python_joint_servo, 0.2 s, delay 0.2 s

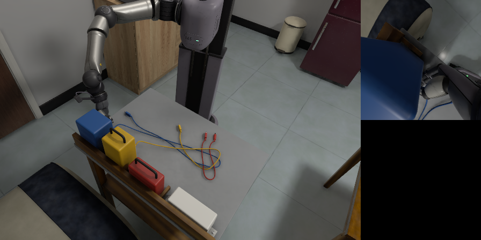R joints 93 46 62 73 123 43 -52, 614 -162 40, 45 80 -41, -15 -38 -91, 3, tips 11 35 103, 17 51 107, 2 50 107, -8 34 56. Torso joints 706. Base. Camera 1119 276 788, -65 -19 -73, -36 93 7
arm.servo_j([1.619, 0.802, 1.079, 1.271, 2.144, 0.752, -0.908])
arm.gripper.move(0.003)
arm.move_thumb(0.011, 0.035, 0.103)
arm.move_index(0.017, 0.051, 0.107)
arm.move_middle(0.002, 0.050, 0.107)
arm.move_ring(-0.008, 0.034, 0.056)
torso.move(0.706)
base.move(0.000, 0.000, 0.000)

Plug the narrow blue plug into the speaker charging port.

arm.servo_j([1.530, 0.843, 1.178, 1.239, 2.240, 0.741, -1.100])
arm.gripper.move(0.000)
arm.move_thumb(0.014, 0.044, 0.100)
arm.move_index(0.017, 0.043, 0.104)
arm.move_middle(0.003, 0.043, 0.104)
